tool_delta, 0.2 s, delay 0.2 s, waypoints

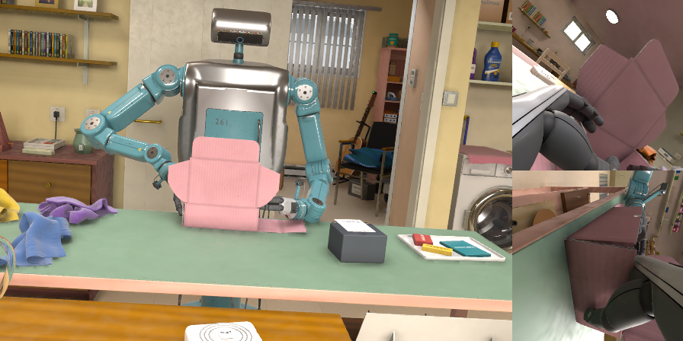R -183 428 1551, 2 65 -76, 100 0 2, 27, tips 16 42 124, 21 87 126, 4 81 125. L 27 385 1571, -100 -2 -3, -4 19 98, 48, tips 16 -17 121, 21 -79 125, 4 -80 125. Base. Camera 460, 1 18 98, 100 -8 0

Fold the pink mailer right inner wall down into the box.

R500501500500501500477t503528485i499480498m500489498 L490505499499499498510t487512499i500500500m497502500 B500500500
